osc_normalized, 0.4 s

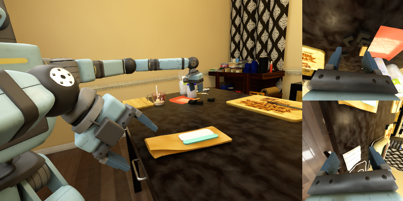R 476 127 156, 40 55 -73, 43 60 68, 80. L 432 914 106, 8 14 -99, -87 49 0, 56. Camera 645 -96 310, -47 85 -24, 88 46 -10

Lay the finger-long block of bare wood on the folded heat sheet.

[0.006, -0.010, 0.005, 0.000, 0.000, 0.000, -0.71, -0.081, 0.398, -0.212, 0.038, -0.016, 0.068, -0.20]
